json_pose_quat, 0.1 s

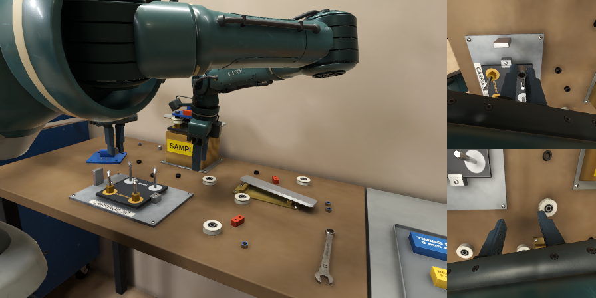R 419 -145 91, 7 11 -99, 97 23 9, 51. L 343 67 105, 0 0 -100, 97 -25 -1, 15. Base. Camera -208 -483 365, 87 38 -32, 41 -91 6
{"right": {"position": [0.419, -0.145, 0.091], "rotation": [0.008, -0.619, -0.783, -0.065], "gripper": 0.051}, "left": {"position": [0.343, 0.067, 0.105], "rotation": [0.003, -0.792, -0.610, 0.001], "gripper": 0.015}, "base": [0.000, 0.000, 0.000]}

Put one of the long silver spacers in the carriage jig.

{"right": {"position": [0.456, -0.187, 0.087], "rotation": [-0.031, -0.597, -0.801, -0.039]}, "left": {"position": [0.345, 0.030, 0.106], "rotation": [0.000, -0.792, -0.610, 0.001], "gripper": 0.000}}
